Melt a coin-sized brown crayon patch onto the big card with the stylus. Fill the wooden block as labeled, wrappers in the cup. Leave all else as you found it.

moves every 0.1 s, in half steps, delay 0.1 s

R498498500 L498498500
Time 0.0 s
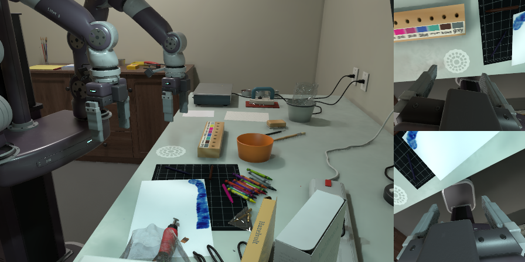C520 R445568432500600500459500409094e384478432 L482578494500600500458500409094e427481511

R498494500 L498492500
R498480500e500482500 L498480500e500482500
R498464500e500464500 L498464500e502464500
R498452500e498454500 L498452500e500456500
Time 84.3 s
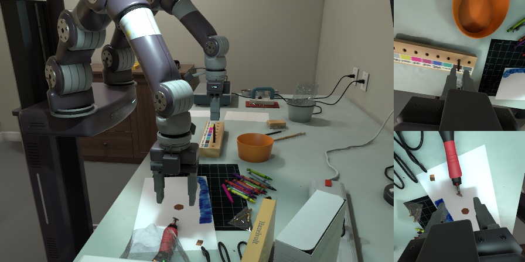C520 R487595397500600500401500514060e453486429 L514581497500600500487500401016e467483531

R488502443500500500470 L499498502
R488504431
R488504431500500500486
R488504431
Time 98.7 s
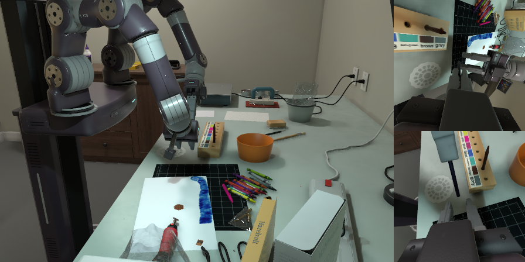C520 R490594473510571570599503484030e453493448 L494580494491573432490432428007e463479548

R508498484493524524500 L532498531532500496500
R509500487492526527504 L534500531534500496500
R510502489492528527500e520484497 L534500531536500496500e502496493
R510500491493528524500 L533500533535500494500
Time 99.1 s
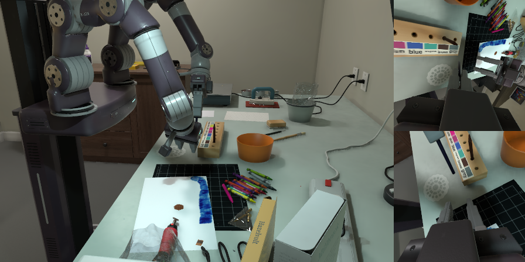C520 R493594470508576564592519466034e455491448 L501580500493587451489450414007e463476547

R510500489492530525500 L535500533537500493500
R512500489491530523503 L535500533538500495500
R510500489493530522500 L537496532535500494500
R510500489493530522500 L535496535535500494500
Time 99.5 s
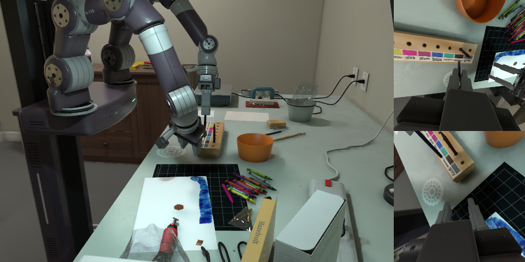C520 R495594468508580559579531447037e456489449 L507580506495596472487471405007e464476544

R510500489493530522500 L535496533535500494500
R510500489491530521503 L534496531534498494500
R510500489491532521500 L521496520523498494500
R510500489493532520500 L506498507510500498500
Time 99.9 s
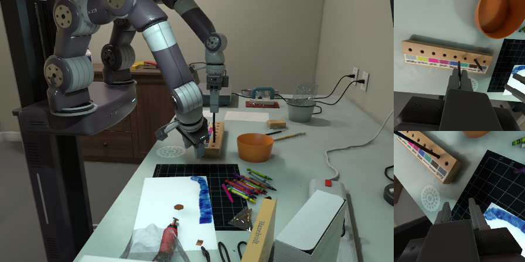C520 R498595465507585552556539427040e458488450 L516579513499600498486498401007e467478540

R510500489492532518500 L499498502
R510500489492532518503
R510500489492532516500
R510500489492534516500
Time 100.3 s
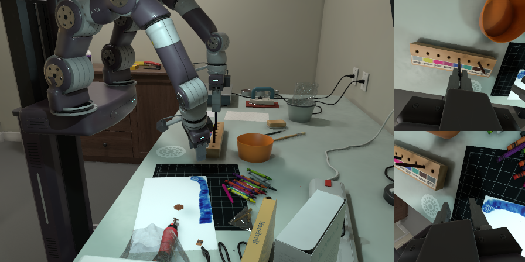C520 R500595462506589545530542414043e459487450 L516579514500600500486500401007e467478540

R510498489492534516500
R510500489492534516503
R512500489492534516500
R510500489491534514500
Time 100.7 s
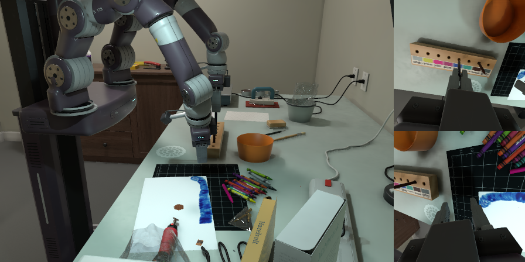C520 R502596459505592538502538408046e461487451 L516579514500600500486500401007e467478540

R509498487489534513500
R510498489491534513503
R510498489491536513500
R510500489491536513500
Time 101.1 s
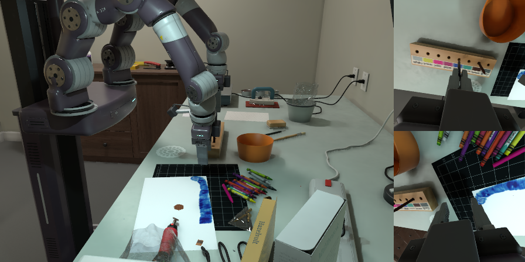C520 R505596457505595532478532408049e462486452 L516579514500600500486500401007e467478540

R510500489491536513500
R510500489490536511503
R512498489490536509500
R510498489492536508500
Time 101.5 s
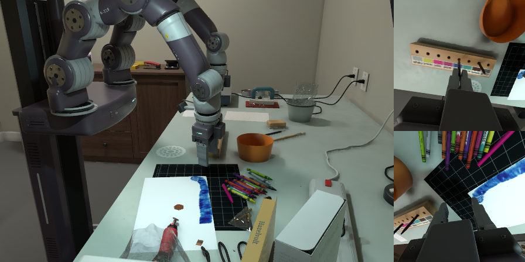C520 R508596454503597523448521417052e464486454 L516579514500600500486500401007e467478540

R510498489492536508500
R509500487490536509503
R509500487489536507500
R510498489489536507500
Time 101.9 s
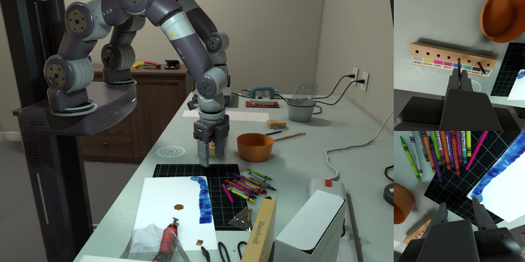C520 R510596452502599516429513431055e465487455 L516579514500600500486500401007e467478540

R510498489489536505500
R512498489489538505503
R512498489491538504500
R510498489490536502500
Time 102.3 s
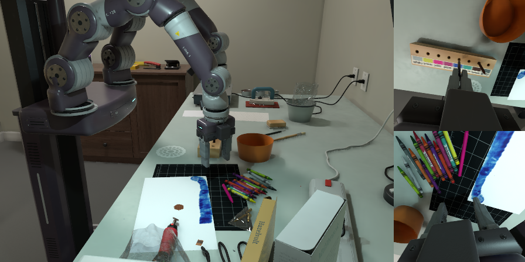C520 R513596449501600507410504456058e467488456 L516579514500600500486500401007e467478540

R508498490490536502500
R508498490490534502500
R506498492492522502500
hold
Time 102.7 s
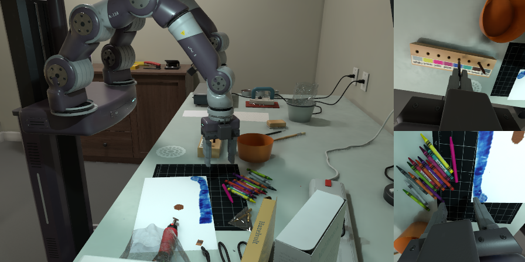C520 R515596446500600501402500480058e468489457 L516579514500600500486500401007e467478540

hold
hold
R503506479500500498491
R508512455500500498481
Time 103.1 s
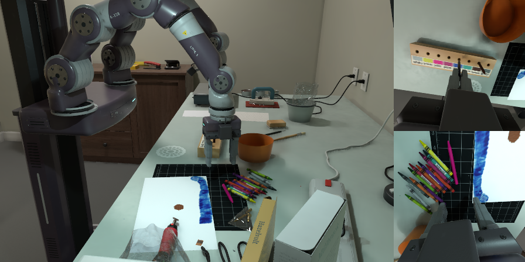C520 R515596446500600500402500481058e468489457 L516579514500600500486500401007e467478540

R509516442
R507516445500500500489
R507514445
R509514444500500500490
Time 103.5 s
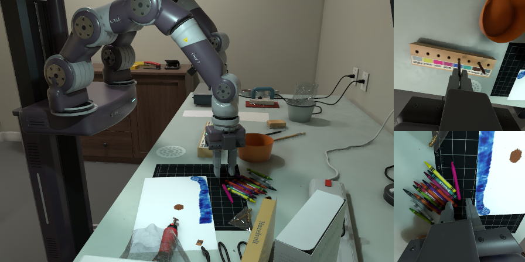C520 R517600435500600500402500482029e470493450 L516579513500600500486500401007e467478540

R509514444
R510514448498500499497
R506516464
R502520481
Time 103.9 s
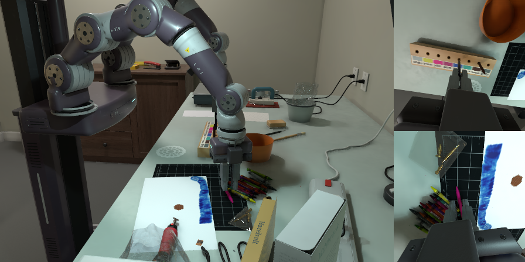C520 R520604422500600500402500482016e472501442 L516579513500600500486500401007e467478540

R501522494
R500520500
R499512502
hold
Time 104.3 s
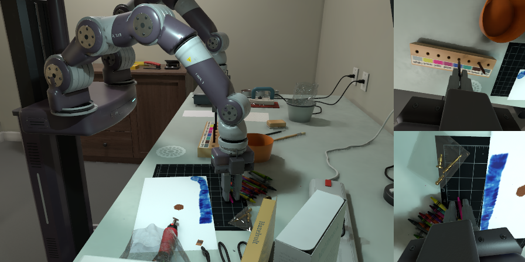C520 R520608420500600500402500482016e473504441 L516579513500600500486500401007e467478540

hold
R499496502500500500491
hold
hold
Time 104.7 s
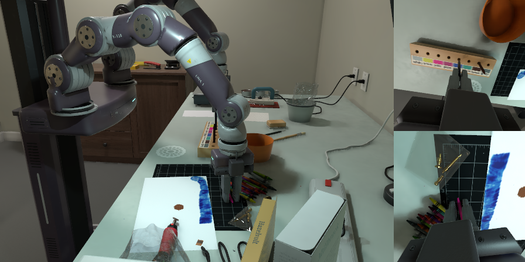C520 R520609420500600500402500482012e473504441 L516579514500600500486500401007e467478540

hold
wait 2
R498486500
R497476503
R492480508
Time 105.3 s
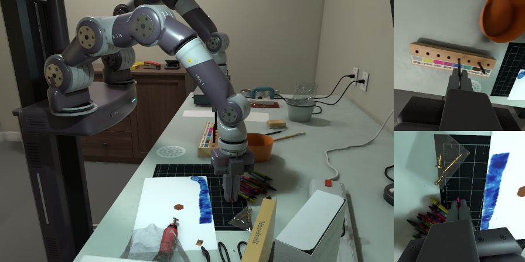C520 R520608420500600500402500482007e473503441 L516579513500600500486500401007e467478540

R482494512
R477504516
R475508516
R480510513
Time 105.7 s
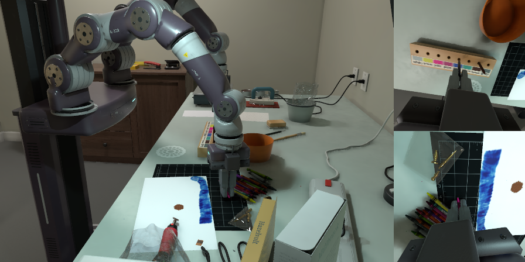C520 R517606422500600500402500482007e471500443 L516579514500600500486500401007e467478540

R486512510500500500511
hold
R497500503
hold
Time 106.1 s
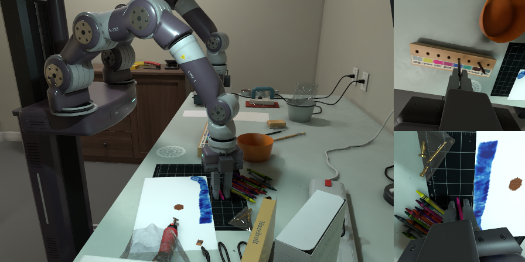C520 R514609424500600500402500482018e471500443 L516579513500600500486500401007e467478540

R499494504500500500504
R496476511
R495456522500500500519
R490454552
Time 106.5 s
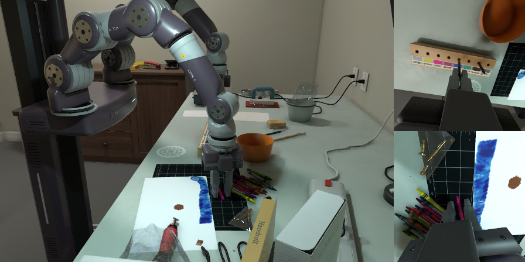C520 R514607425500600500402500482022e470498444 L516579513500600500486500401007e467478540

R485462582500500500519
R482468595
R481470591
R487480557
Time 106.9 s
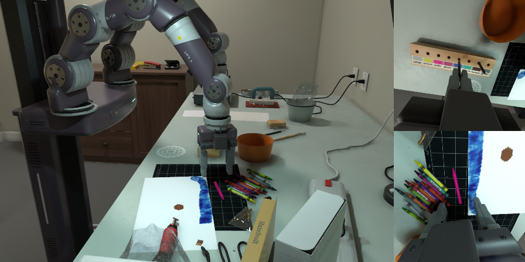C520 R511598442501600499402501482060e466487456 L516579514500600500486500401007e467478540

R493492522
hold
hold
R502516491500500500477 L498510500
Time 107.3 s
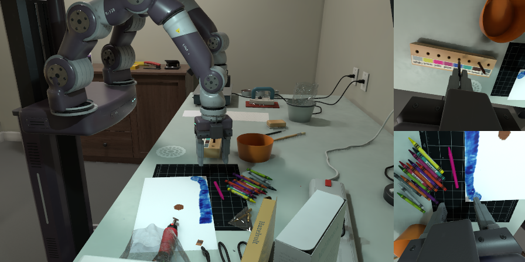C520 R510596447500600500402500482060e465486458 L516579514500600500486500401007e467478540

R504532483500500500460 L498520500
R503540479500500500460 L500522500
R504536481 L500518502
R502528489 L499512502
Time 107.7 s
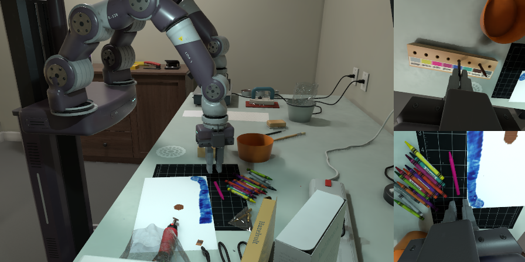C520 R511603443500600500402500482016e469492454 L516583513500600500486500401007e469480539

R499522496 L497508503
R498518500 L496508501
R499516502 L498508500
R499510502 L500504500
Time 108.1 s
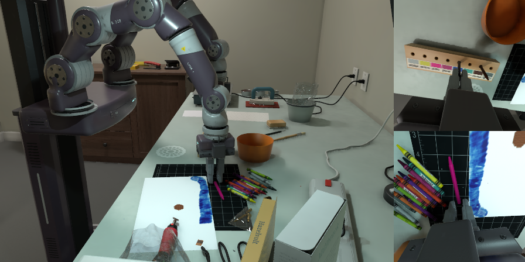C520 R511608442500600500402500482016e471495453 L516586514500600500486500401007e470481538

hold
hold
R498498500500500500491 L498506500
L498514500
